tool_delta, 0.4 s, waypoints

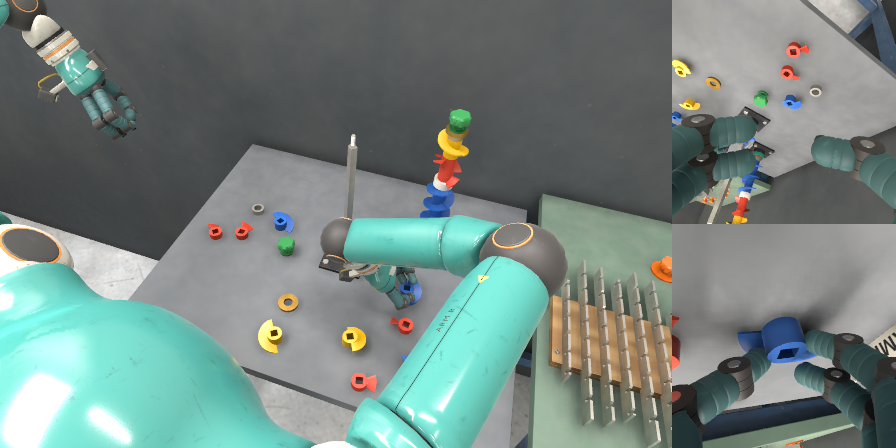R 165 735 533, 59 79 18, -4 -19 98, 18, tips 0 -17 145, 12 21 147, -12 14 145. L -356 484 697, 49 87 -6, -19 18 97, 32, tips 0 25 130, 12 -24 131, -12 -24 130. Base. Camera 763, 2 72 69, 100 -3 0

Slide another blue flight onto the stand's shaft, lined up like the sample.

R496501494500499499485t500507498i500490497m500499500 L500499500500500499501t500500500i500500501m500501500 B500500500
